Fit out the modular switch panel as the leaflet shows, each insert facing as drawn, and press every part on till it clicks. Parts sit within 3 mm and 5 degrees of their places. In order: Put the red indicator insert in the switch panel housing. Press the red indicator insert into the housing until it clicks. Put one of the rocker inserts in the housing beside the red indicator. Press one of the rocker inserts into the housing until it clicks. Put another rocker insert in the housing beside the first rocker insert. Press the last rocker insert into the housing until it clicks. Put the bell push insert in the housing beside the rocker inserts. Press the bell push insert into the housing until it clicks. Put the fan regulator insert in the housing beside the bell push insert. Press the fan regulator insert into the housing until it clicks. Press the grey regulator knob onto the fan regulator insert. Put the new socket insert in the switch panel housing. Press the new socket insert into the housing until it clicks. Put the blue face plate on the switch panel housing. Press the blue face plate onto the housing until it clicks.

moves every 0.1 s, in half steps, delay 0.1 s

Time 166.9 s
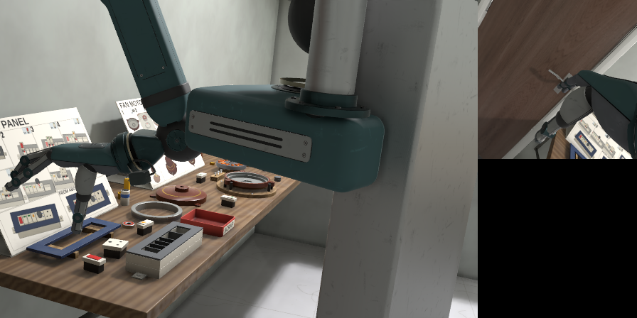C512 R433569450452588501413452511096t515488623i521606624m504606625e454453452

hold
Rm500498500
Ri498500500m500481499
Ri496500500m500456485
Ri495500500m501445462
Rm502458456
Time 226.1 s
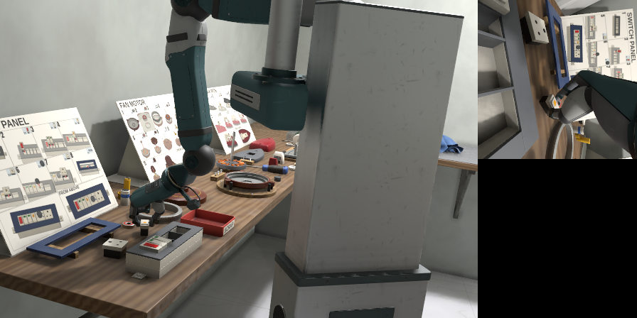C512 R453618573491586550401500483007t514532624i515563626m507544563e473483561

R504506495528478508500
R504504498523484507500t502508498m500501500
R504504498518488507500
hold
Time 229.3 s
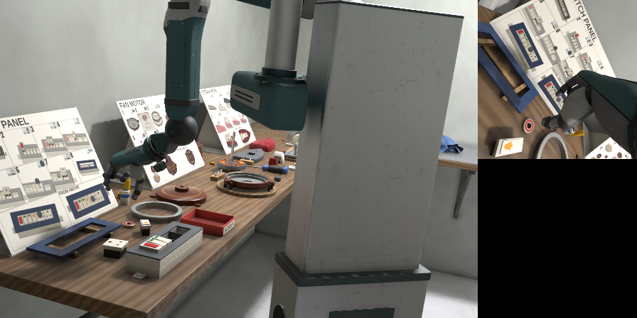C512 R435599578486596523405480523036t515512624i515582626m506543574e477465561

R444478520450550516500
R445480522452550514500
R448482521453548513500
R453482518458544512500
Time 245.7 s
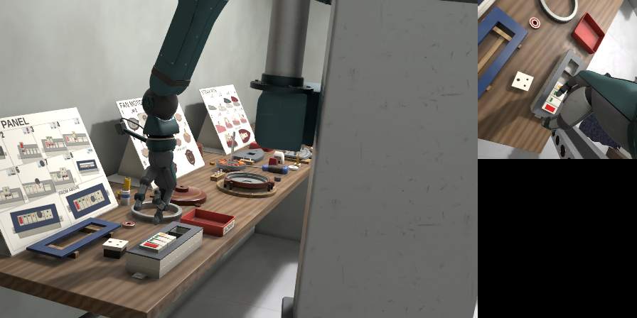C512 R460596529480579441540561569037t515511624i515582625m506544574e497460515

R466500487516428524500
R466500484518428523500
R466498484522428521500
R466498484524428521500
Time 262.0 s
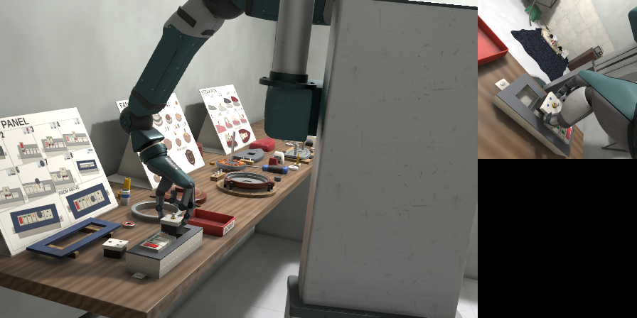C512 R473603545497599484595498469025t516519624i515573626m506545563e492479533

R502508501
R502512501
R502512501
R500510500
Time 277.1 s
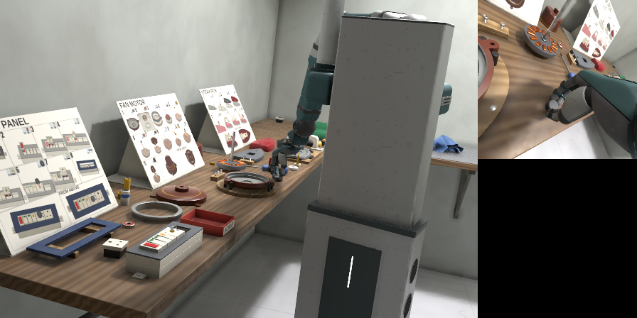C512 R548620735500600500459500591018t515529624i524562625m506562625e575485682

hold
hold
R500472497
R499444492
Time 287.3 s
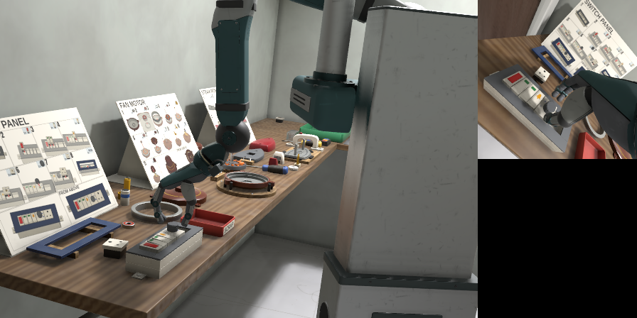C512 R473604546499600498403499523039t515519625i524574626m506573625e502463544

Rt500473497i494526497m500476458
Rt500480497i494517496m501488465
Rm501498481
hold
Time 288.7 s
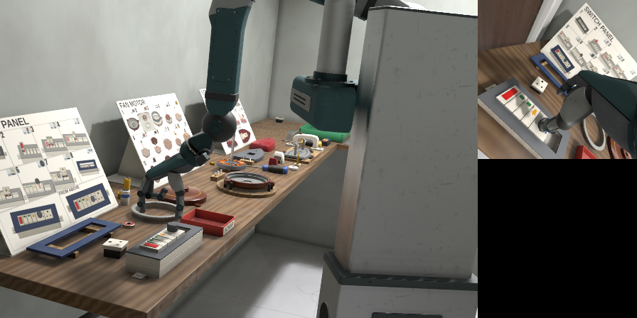C512 R463598543499600497402500520046t515504625i515587625m506544574e503459541

R417518474t500503500
R430532478499496502500t500502500
R455540485
R480538493i500496500
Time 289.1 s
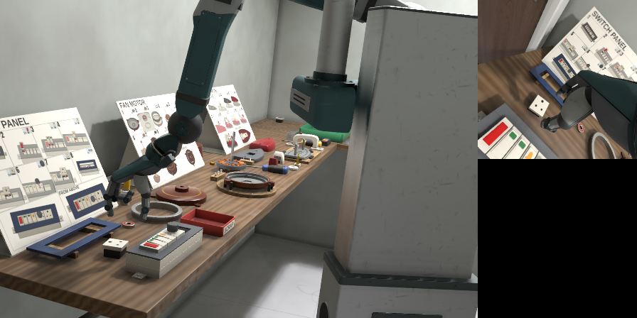C512 R446602538500600495401500517039t515509625i515583625m506544574e501465537

R494522498t500512499i501486499m500500497
Rt500504500i500495500m500500499
R501500498t500499500i500505500m500500501
R503500500500500500500m500500502
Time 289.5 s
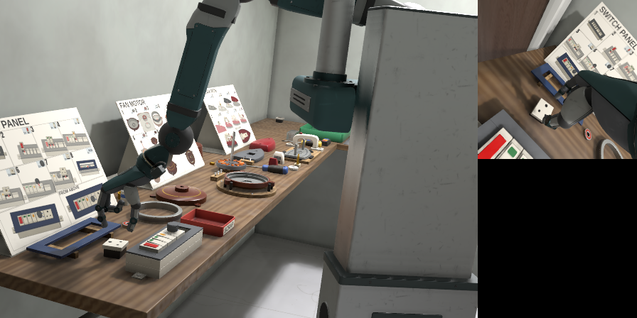C512 R443607537499600495401500516027t515517625i516573625m506544573e499470536

Ri500506500m500500501
R500500500
R500510500
R500524497
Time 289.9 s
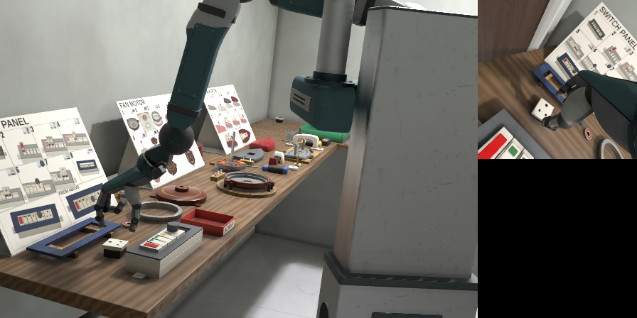C512 R443607537499600495401500516036t515512625i515582625m506544574e499470536

R500534497
R498536499
R500534500
R500528500
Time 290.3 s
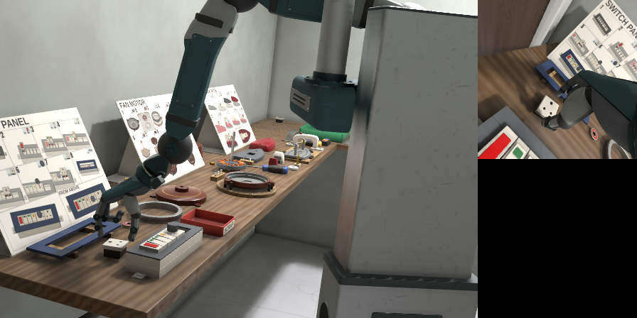C512 R443613537500600495401500516036t515512625i515582625m506544574e498476536

R500518500
hold
R500502500
Rt500506500i500495500
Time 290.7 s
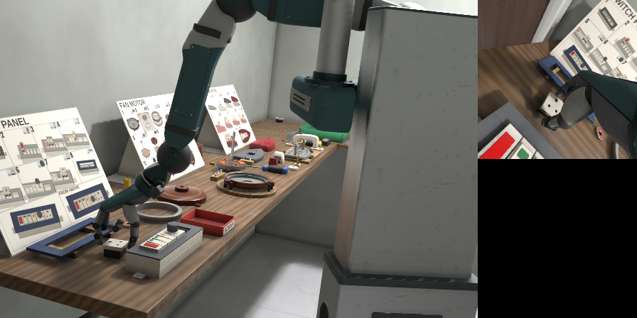C512 R443617537499600495401500516036t515512625i515582625m506544574e497480536

hold
Ri500495500
Rt500504500i500495500
Rt500504500i500495500
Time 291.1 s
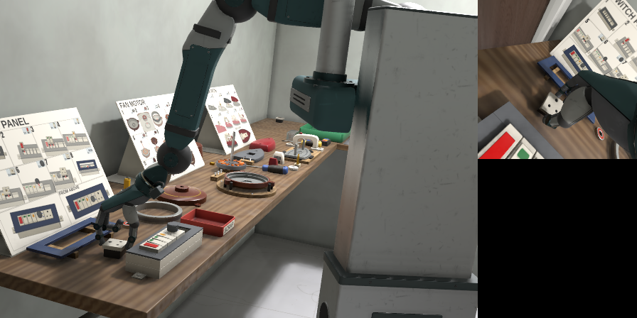C512 R443617537499600495401500516029t515517625i515578625m506544574e497481536

Rt500504500i500495500
Rt500503499i500497499
Rt501508498i501492498m500500497
Rt501513497i501488497
Ri501488498m500500497
Rt500513498i501488498m500500497
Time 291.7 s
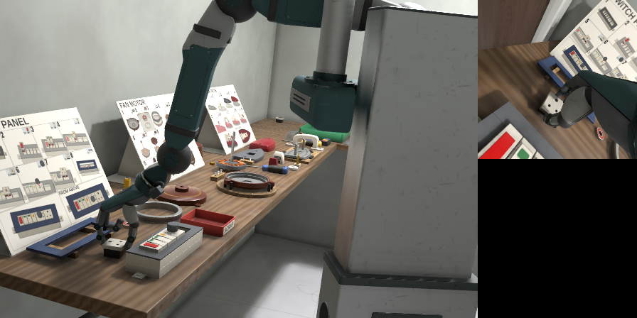C512 R443617537499600495401500516025t515519624i515574625m506544572e497481536

Rm500500497
Ri502487498m500500497
hold
Rt501513498m500500497
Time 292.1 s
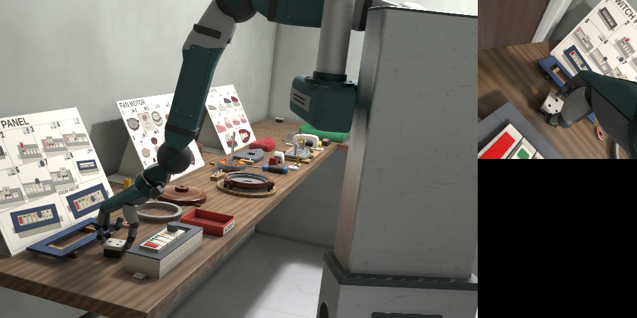C512 R443617537499600495401500516025t515519624i515574625m506544569e497481536

R500494500
R500472500
R500446500m500500497
R503420500
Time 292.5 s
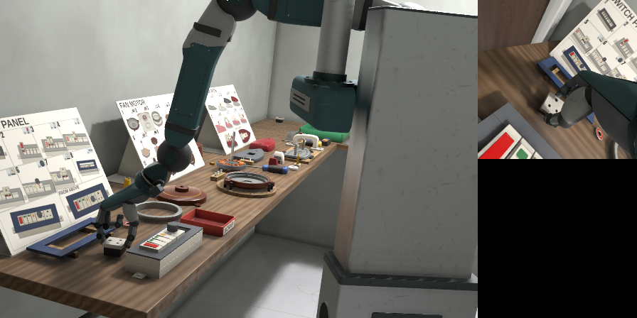C512 R443615537499600495401500516025t515519624i516574625m506544566e498479536

R504402501
R509394505500502500500t502513498m500501499
R519400511
R548430527500506500500
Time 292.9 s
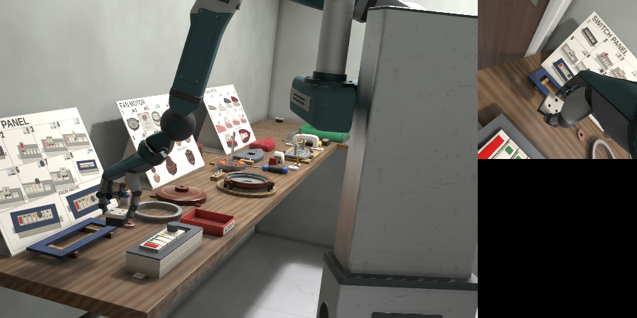C512 R443596537499600495401499517025t515519624i516574625m506544563e502461536

R575462542500510500500
R591488553501514498500
R594498556501514498500
R594506556501516498500
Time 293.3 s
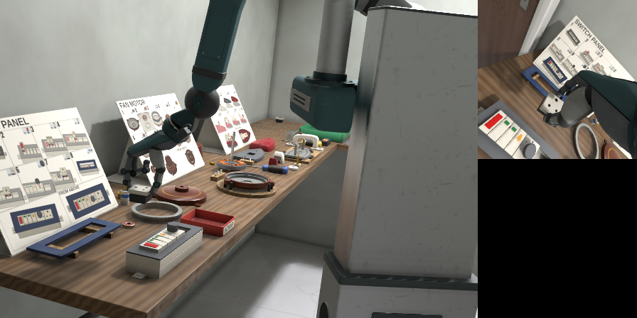C512 R457586545498600496403499523025t516519624i516574625m506545563e508449541

R590516552501516498500
R569546540500512500500
R542574525500508500500
R520576514
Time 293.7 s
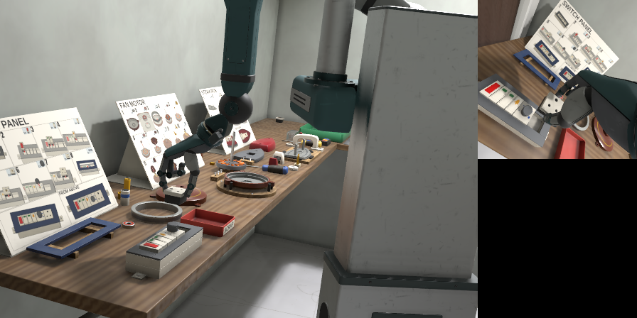C512 R474590554497600496406499533025t516519624i516574625m506545563e509450549

R506558508
R502530504
hold
hold
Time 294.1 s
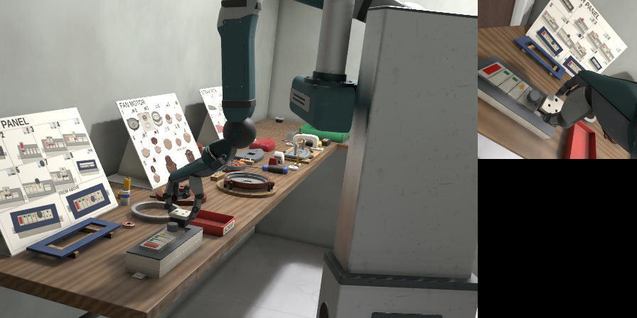C512 R477603556498600496406499535025t516519624i516574625m506545563e504462552

R502500501500500500500
R500500500
hold
R500502500
R500506500502498501500
R500510500
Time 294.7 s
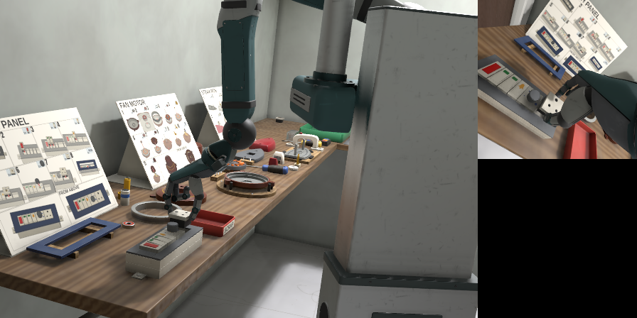C512 R477603556498600497406499535025t516519624i516574625m506545563e504463552

R500514500
R503512500
R502510501
R500508500
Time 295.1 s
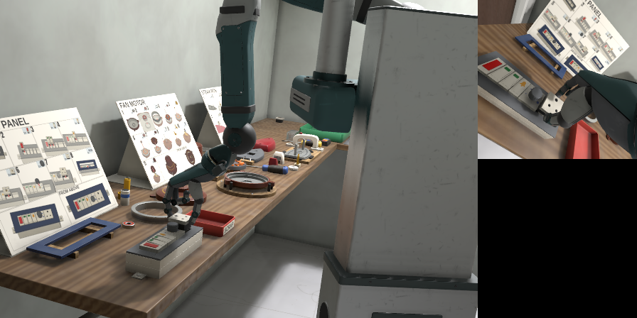C512 R477606556497600497406498534025t516519624i516574625m506545563e504465552

R500508500
R500508500
R500508500
R500510500
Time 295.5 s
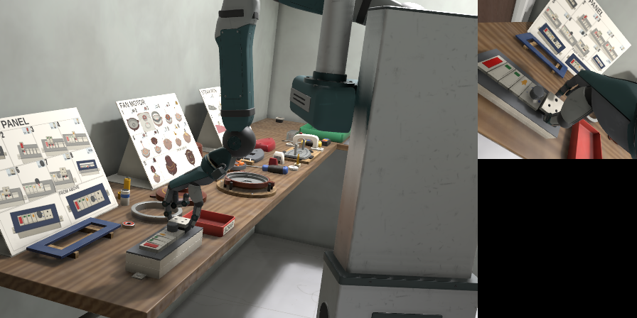C512 R476608556497600497406498534025t516519624i516574625m506545563e503467552

R500512500
R502510501
hold
R500500500
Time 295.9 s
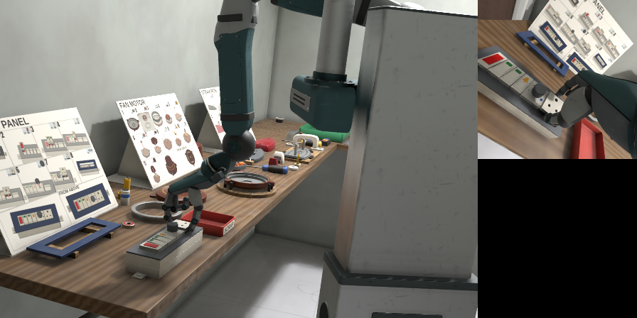C512 R477610556497600497406499534025t516519624i516574625m506545563e503470553

hold
hold
Rt500507499i500494499
Rt501500500i500499500
Rt500498500i500502500
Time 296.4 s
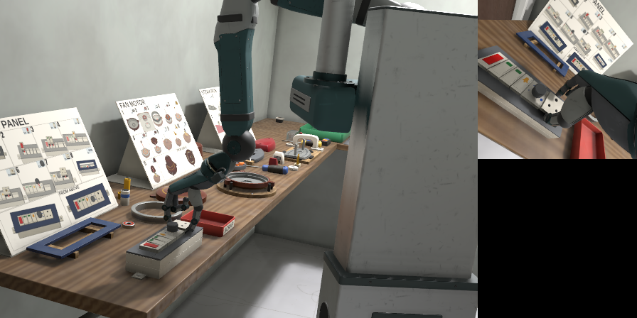C512 R477610556497600497406498534026t516519624i516574625m506545563e503470553

Rt500496500i500504500
Rt500494500i500506500m500499503
Ri500505500m500500506
Rt500497500m500500506
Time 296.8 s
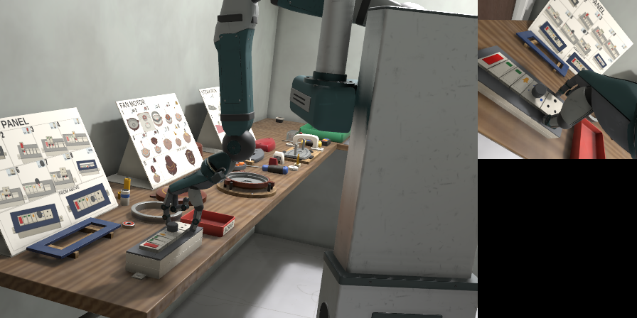C512 R476610556497600497406498534033t516514625i516580625m506544565e503470553

Rm500500506
R500490500501498498500m500499505
R500474500500498497500m500499504
R485470506m500500503
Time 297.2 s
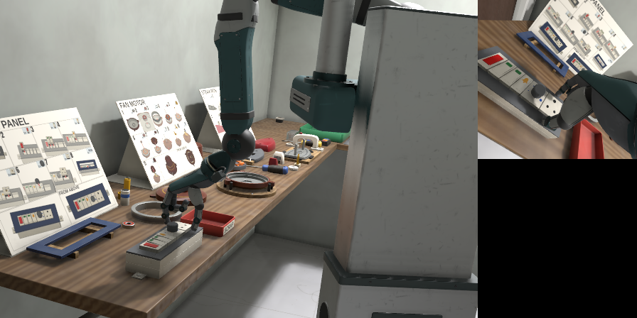C512 R476608556498600498406499533035t516512624i516581625m506543572e503469552

R456482515
R448496519
R467504511
R492508504
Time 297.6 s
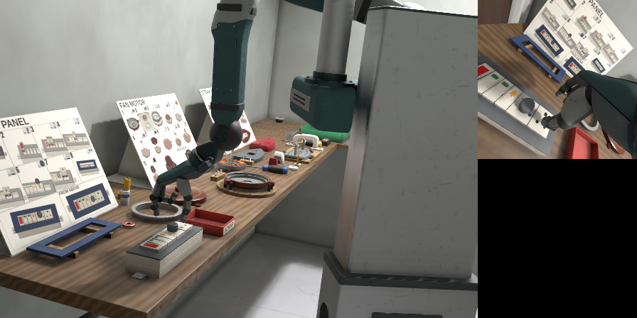C512 R469605559499600497406500533036t516512624i516581625m506544574e504465552

R500510500
R503512500
R500512500
R500510500
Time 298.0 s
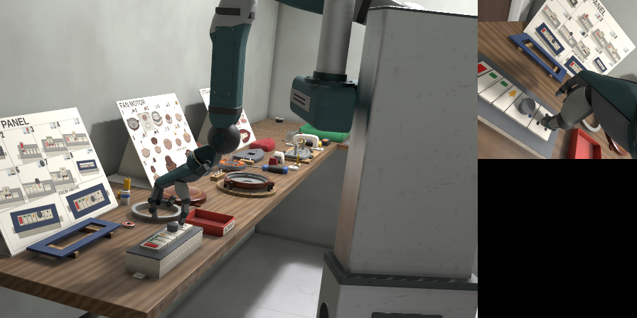C512 R469608559499600497406500533036t516512624i516581625m506544574e503467552

R500510500500500500500
R502514501t500501500
R502518501
R502520501t500502500
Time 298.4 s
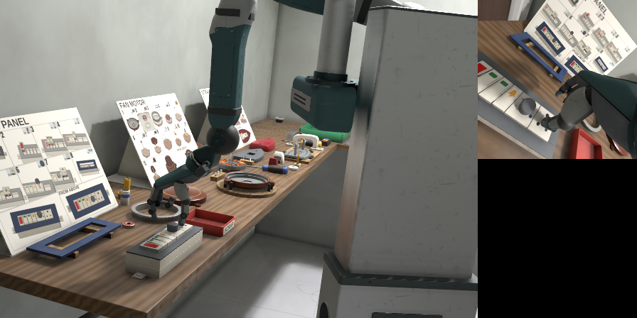C512 R468608559499600497406500533037t515511624i516581625m506544574e503468552

R503518500t500503500
R503512500
R503504500t500503501
R502494501
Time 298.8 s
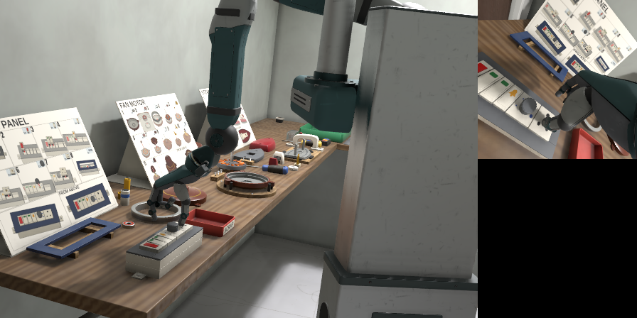C512 R468608559501600497406502533036t514511624i516581625m506544574e503468552

R502486501t501503501
R502486501t501501500
R502492501t500499500
hold
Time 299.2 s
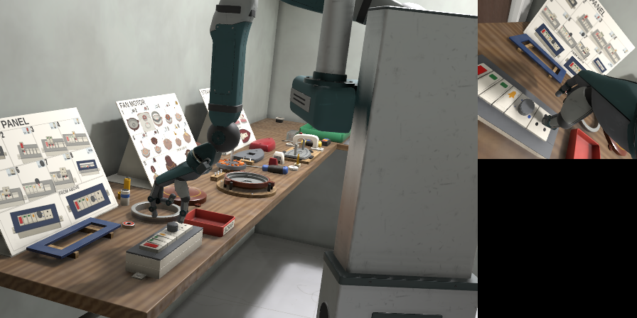C512 R469606559499600497406500533034t515514625i516581625m506544574e504466552

hold
hold
R484482497499500502500t500488500i499512500
R464466493497500500500t500476499i499523499
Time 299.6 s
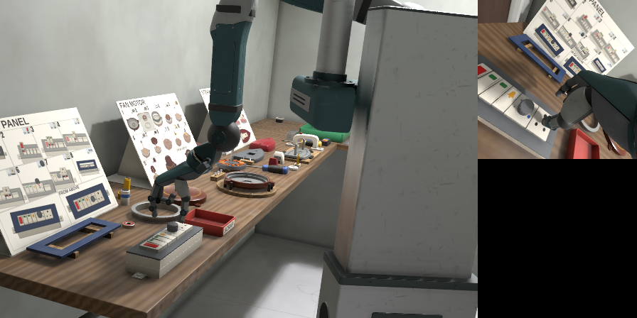C512 R468606559499600497406500533035t515513625i516582625m506544574e504466552

R434468486496500502500i500521499
R410480482496498502500
R395488479493498502500
R392494479493500502500
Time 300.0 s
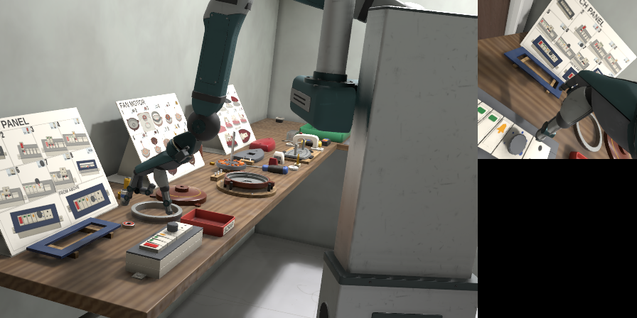C512 R453600556498600494405500533069t515490624i515603625m506544574e504462549

R393500478493500502500
R395506479495500503500
R399516480495502503500
R408528482495502503500
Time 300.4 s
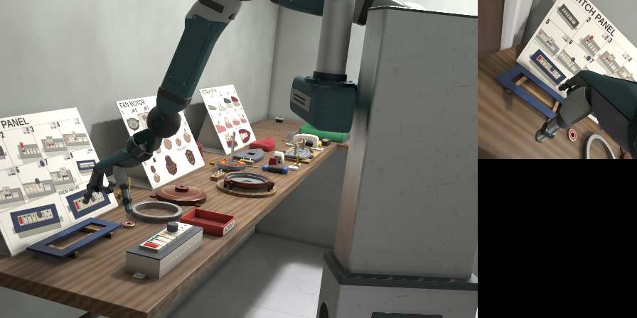C512 R431601552497599490406500533069t515489623i515603625m506544574e501469544

R438540487
R468542494497502503500
R490528499
hold
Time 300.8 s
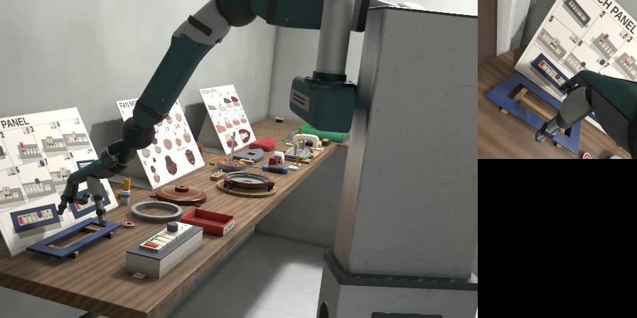C512 R419609550496599487406501534069t515489623i515603625m506544574e498482542

hold
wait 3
R502500501
hold
hold
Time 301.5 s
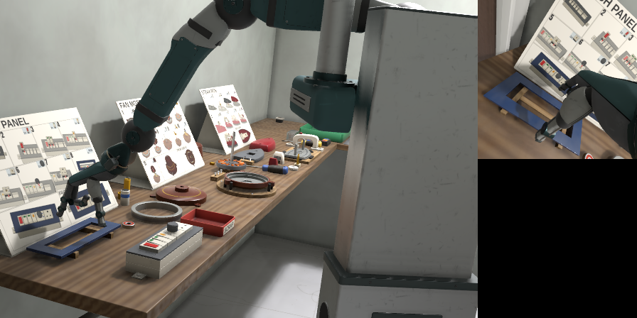C512 R419609550495599487406500534069t515489623i515603625m506544574e498484542

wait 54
R497504500
R496510499500498500500
R497518497
R498524496
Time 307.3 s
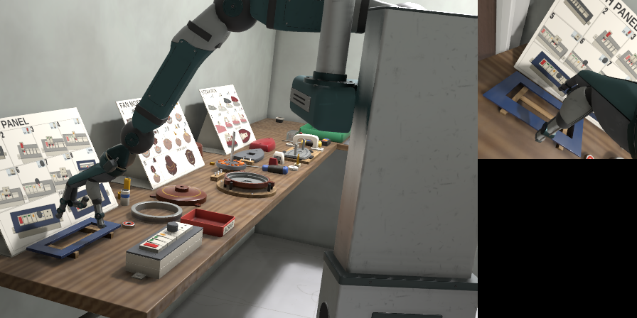C512 R419610550495599487406500534069t515489623i515603625m506544574e498485542

R498528496
R500532497
R498530499
R500526500
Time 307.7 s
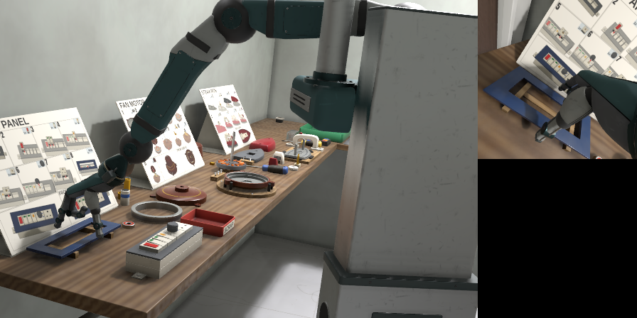C512 R418617549496599487406500534069t515489623i515603625m506544574e498491542

hold
R500504500
hold
Rt500508501i500494501
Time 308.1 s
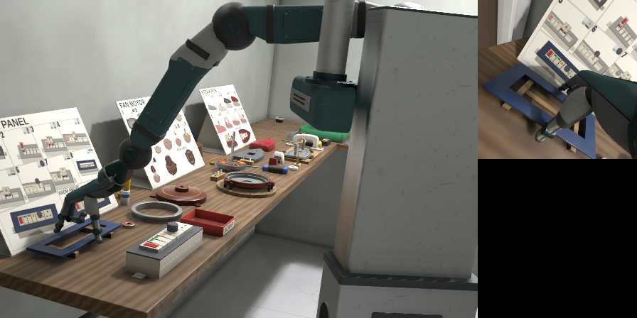C512 R418619549495599487406500534069t515489623i515603625m506544574e498495542

Ri500494501
Ri500496500
Rt500504501i500501500
Rt501513502i500494501m500500497
